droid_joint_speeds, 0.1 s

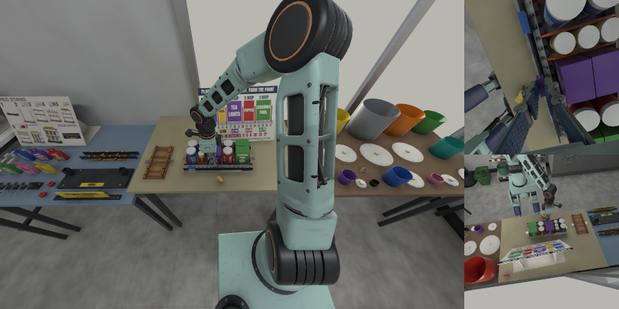R joints 3 34 37 113 -31 43 -34, 430 192 885, 0 -2 -100, 100 -6 1, 12. Torso joints 347. Base. Camera -5 130 1477, 62 -4 -78, -7 -100 0

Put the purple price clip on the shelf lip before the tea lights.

[-0.08, 0.13, -0.11, 0.00, -0.10, -0.12, 0.07, 0.94, -0.001, 0.000, 0.000, 0.00]
